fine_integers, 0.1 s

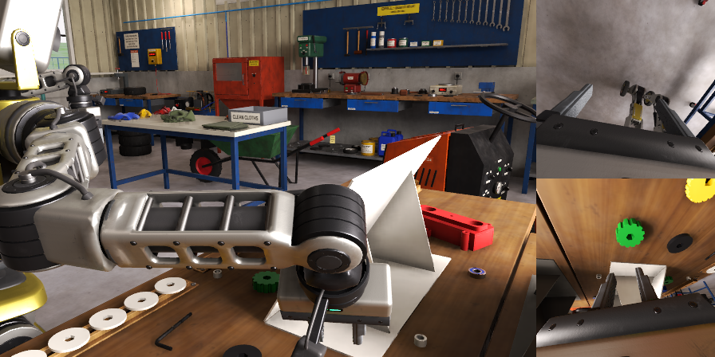R 140 -676 102, 49 26 -83, -52 86 -3, 34. L 330 329 186, 0 0 -100, 18 -98 0, 110. Base. Camera -258 -933 412, 71 65 -25, 67 -74 -2
14013,-67646,10176,-6997,24696,1629,3448,32989,32938,18564,31237,2903,33,11000,0,0,0

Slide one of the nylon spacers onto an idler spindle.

16000,-70267,9300,-4966,24432,1307,3448,32988,32942,18575,31241,2905,37,11000,-2,-1,0
